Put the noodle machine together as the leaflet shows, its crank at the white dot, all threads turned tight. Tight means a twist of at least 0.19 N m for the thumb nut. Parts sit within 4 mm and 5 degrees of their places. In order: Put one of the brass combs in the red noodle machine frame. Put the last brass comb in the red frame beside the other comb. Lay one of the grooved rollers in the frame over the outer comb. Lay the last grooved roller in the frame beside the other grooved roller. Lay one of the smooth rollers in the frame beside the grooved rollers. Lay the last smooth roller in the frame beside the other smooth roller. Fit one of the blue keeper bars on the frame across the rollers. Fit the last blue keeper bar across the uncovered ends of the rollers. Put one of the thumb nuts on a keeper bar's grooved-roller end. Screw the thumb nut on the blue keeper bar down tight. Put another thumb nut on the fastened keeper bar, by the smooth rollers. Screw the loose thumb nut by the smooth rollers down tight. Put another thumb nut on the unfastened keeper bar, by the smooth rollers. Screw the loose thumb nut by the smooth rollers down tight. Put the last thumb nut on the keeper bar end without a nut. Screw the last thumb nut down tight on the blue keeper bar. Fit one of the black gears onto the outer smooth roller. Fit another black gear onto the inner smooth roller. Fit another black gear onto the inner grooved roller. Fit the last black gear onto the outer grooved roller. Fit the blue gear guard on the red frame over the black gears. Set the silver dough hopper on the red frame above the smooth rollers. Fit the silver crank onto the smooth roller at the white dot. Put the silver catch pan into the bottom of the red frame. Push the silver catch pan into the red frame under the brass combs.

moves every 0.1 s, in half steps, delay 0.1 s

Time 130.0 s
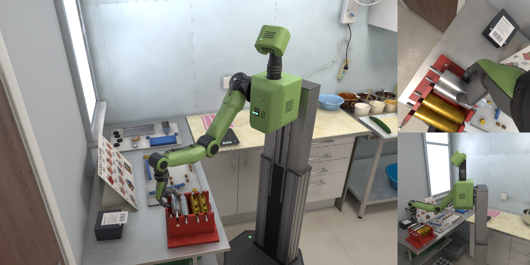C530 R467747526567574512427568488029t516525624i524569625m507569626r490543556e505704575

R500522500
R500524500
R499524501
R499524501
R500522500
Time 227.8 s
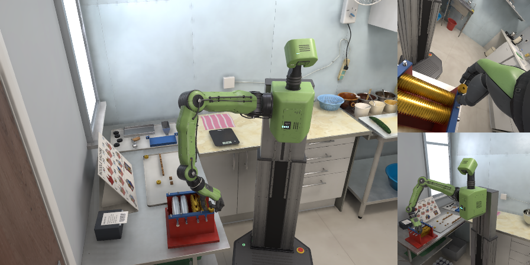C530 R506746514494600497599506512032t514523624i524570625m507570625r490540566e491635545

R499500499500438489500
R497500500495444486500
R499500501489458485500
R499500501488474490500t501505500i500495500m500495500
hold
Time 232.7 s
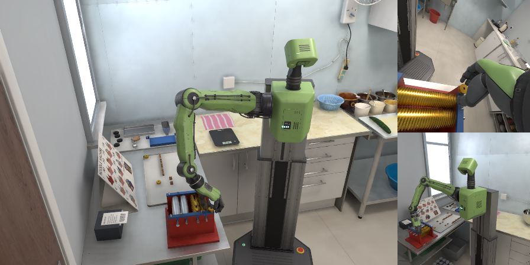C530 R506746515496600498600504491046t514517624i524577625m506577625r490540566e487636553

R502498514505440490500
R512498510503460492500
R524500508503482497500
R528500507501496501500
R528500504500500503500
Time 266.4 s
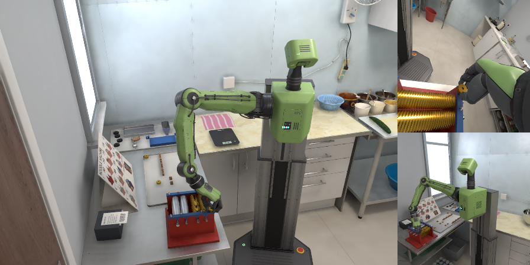C530 R506745513495600498597505475014t510533623i525562625m505561624r490543555e485636556

Rt518530486m500487494
Rt513523491i497484494m500491496
Rt505508498i499494498m500497499
Rt499499500i501500500m500501500
Rt500498500i500502500m500503500
Rt501497500i500503500m500503500
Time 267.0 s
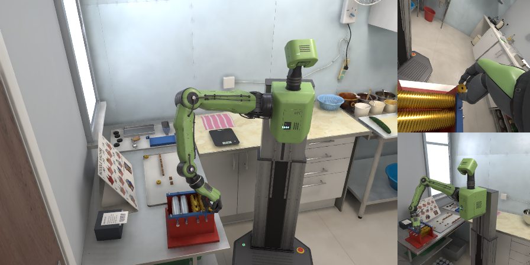C530 R506745513495600499597505475018t510531624i525565626m505563625r490543555e485636557

Rt501496500i499504500m500504500
Rt503492500i499506499m501508500r500498505
Rt503494500i499504499m501508500r500499505
Rt503496501m501503501r500500506
Rt502499501r500499506
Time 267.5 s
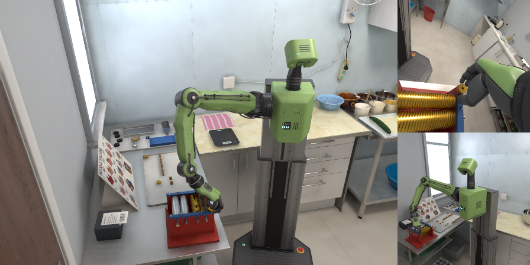C530 R506745513495600499597505474033t513523624i524571625m506572625r490542560e485636557

R500498500500500500500
R499484501502498493500r500499503
R497468500505498487500t501499500m500501500r500500502
R493456501506498483500r500500501
R488452508509500478500
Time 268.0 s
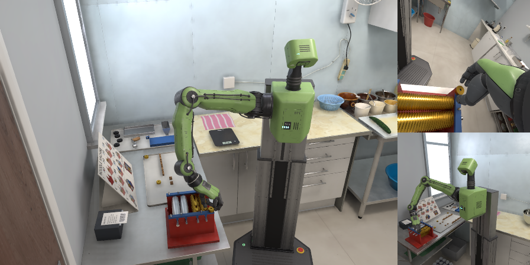C530 R506740513503600501597497476034t515522625i524571625m506571626r490541566e484635559

R468460533518510469500
R446472559527518461500
R434488581528526460500
R430500592528530463500
R432508597528530468500
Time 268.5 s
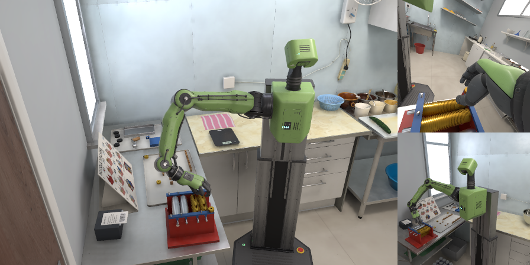C530 R493733530538591517585473456034t515522625i524571625m506571626r490540566e477647573

R434510597528532474500
R434516597525534480500
R434522597522536485500
R433534593521540494500
R435546586523544504500
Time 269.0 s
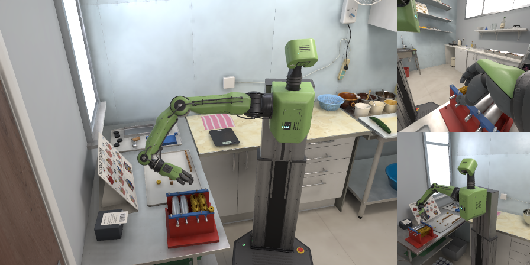C530 R476738555559578518560472425034t515522625i524571625m506571626r490540566e474661592

R437562573524548514500
R436574557523552522500
R435580544522554529500
R435584536522554532500
R437582529519552532500
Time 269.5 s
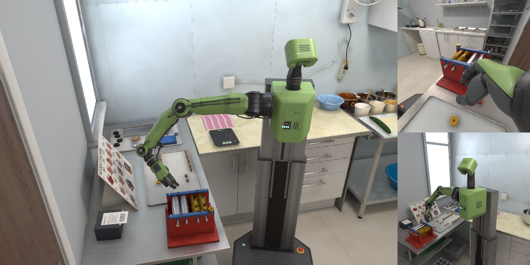C530 R458757570550586508520498402034t515522625i524571625m506571626r490540566e476669607

R440576521517548530500
R451560515515540525500
R464542512509528519500
R480522505505516511500
hold
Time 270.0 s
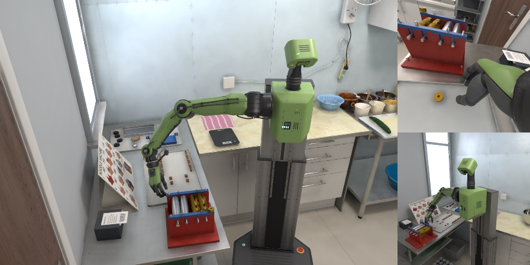C530 R447771574535594504487509401034t515522625i524571625m506571626r490540566e477673612

R499500499500500503500
hold
hold
hold
R501492499e500492500
R501480499e500478500
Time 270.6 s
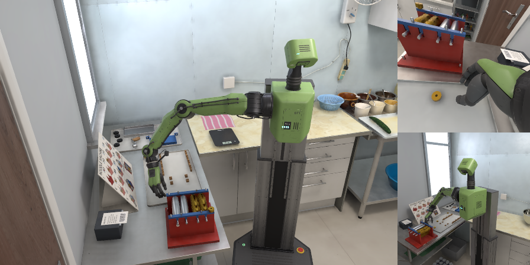C530 R446771574534594504487509401034t515522625i524571625m506571626r490540566e477673612

R503466500e500466500
R503454500e499456499
R503444500e499452496
R501442501e499452496
R501446501e500454497
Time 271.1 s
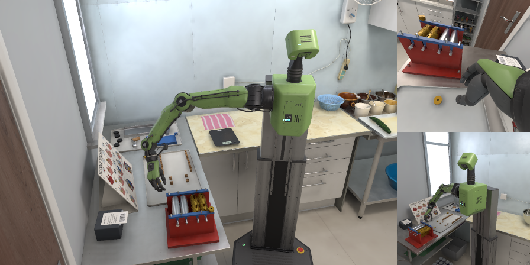C530 R446759574535594504488509401034t515522625i524571625m506571626r490540566e477661612

R503452500e500456500
R504454502e500456500
R504450502e499456499
R503452500e500456500
R503450500e499454499
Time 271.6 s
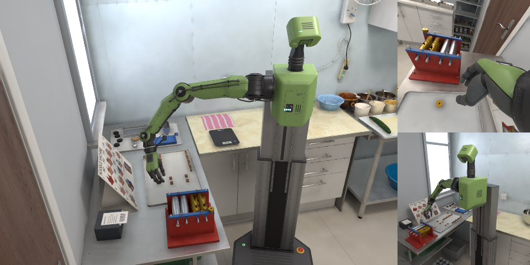C530 R446746574535594504488509401034t515522625i524571625m506571626r490540566e477649612

R503454500e500456500
R503464500e500458503
R504478502e501472504
hold
hold
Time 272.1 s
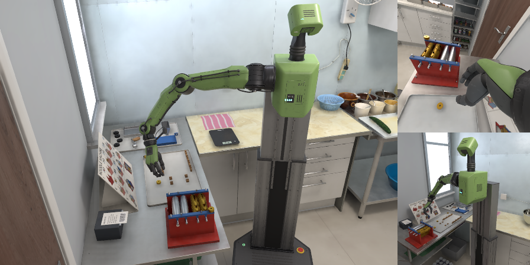C530 R447738574534594504487509401034t515522625i524571625m506571626r490540566e478640613

hold
hold
hold
R510514502498500504500
R520532504497500508500
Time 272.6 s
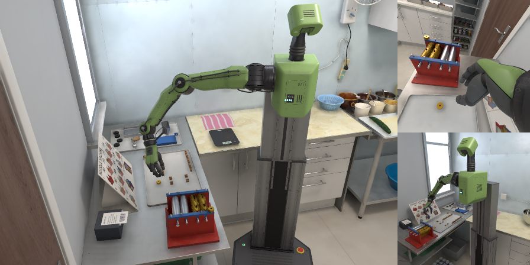C530 R447740574533594504487509401034t515522625i524571625m506571626r490540566e478641613

R531552510497500514500
R539566513496500520500
R550576516498502524500
R556580516500504527500
R550576516503512527500
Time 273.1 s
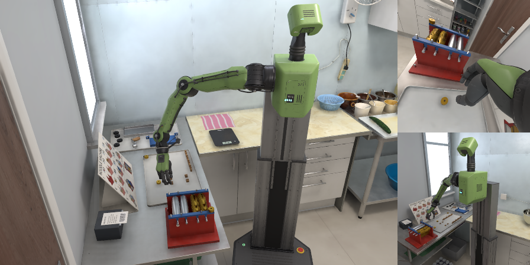C530 R458758578514599502484504401034t515522625i524571625m506571626r490540566e484649624

R541570514502520523500
R524554508502522514500
R508536503501522507500
R500520500500514503500
hold
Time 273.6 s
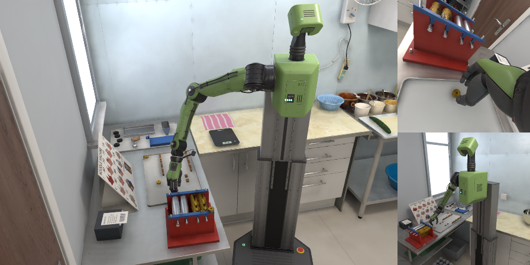C530 R463771580503600502466502406034t515522625i524571625m506571626r490540566e493661633

hold
hold
R500512500500510503500
R500526500500520503500
R500532500499522501500
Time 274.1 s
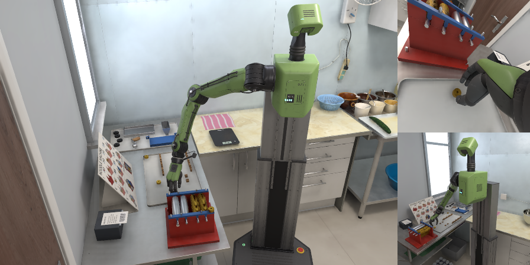C530 R463774580502600501459502409034t515522625i524571625m506571626r490540566e495665633

R500530500499518501500
R500530500500516503500
R500526500500514503500
R500516500
hold
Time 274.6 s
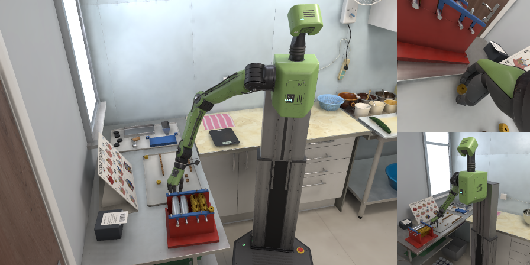C530 R463780580500600500448500415034t515522625i524571625m506571626r490540566e501673633

hold
Rt500505500i500497501m500495500
Rt500506500i500496501m500494500
Ri500495500m500494500
Rt500505500i500493500m500494500
Rt500505500i500493500m500494500
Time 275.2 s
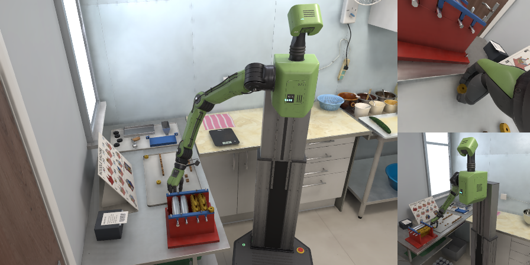C530 R463781580500600500448500415023t515527625i524566626m506565626r490540566e501673633

Ri500494500m500494500
Rt500502499i500498499m500498499
Rt500507498i499497498m500497498r500500499
Rt501512496i499495498m500496497r500500497
Rt501513496
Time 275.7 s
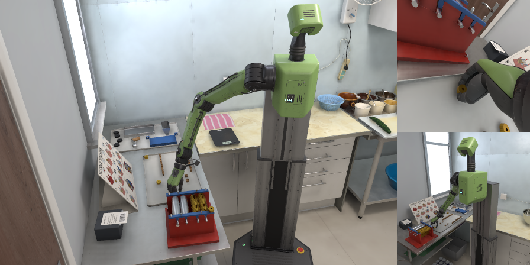C530 R463781580500600501448500415018t515529625i524563625m506562626r490540565e501673633

Ri499494499m500494498r500500497
Rt501511497i499493498r500500497
hold
Rr500500497
hold
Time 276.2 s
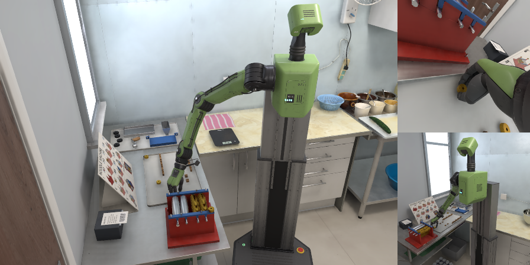C530 R463781580500600500448500415017t515530624i524563626m506562626r490541561e501673633

R501498499r500501497
R500482500500492500500
R499466499501484499500
R500456497502476496500r500501498
R499454490503476497500
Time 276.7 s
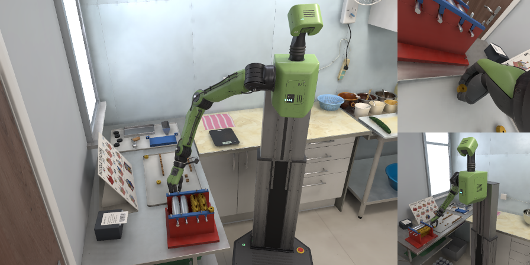C530 R463776580501600501455501411017t515530624i524562626m506562626r490542557e496666633

R484460463505494506500
R471466434507518513500
R457470422505540520500
R450472423503556524500
R449464433499566525500
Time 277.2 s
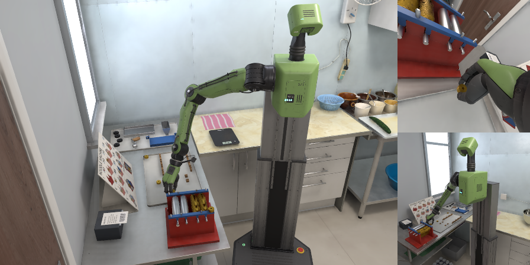C530 R455766566491599507444501417017t515530624i524562626m506562626r490542556e491663627

R448456444498570524500
R449446452495570524500
R453440453494570522500
R463434455492572518500
R477432455488572514500
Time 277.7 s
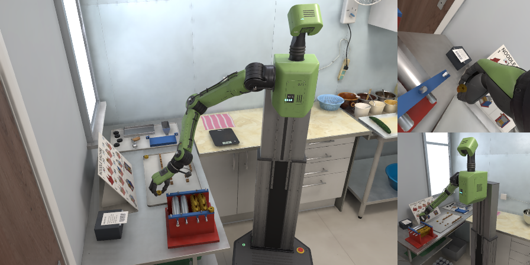C530 R442753552477596514407482469017t515530624i524562626m506562626r490542556e493675615

R503436445484570507500
R529446434479568498500
R555460427478558491500
R572474427479546487500
R580486433482534484500
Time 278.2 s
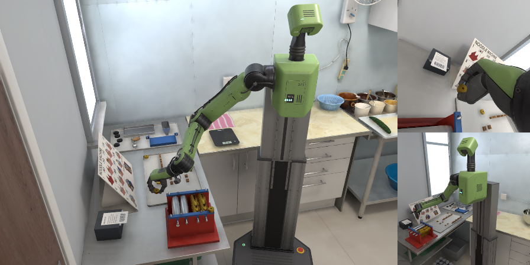C530 R448739535485599509406483530017t515530624i524562626m506562626r490542556e499687593

R578494440486526483500
R564496454491520484500
R544498468495514489500
R522500482
hold
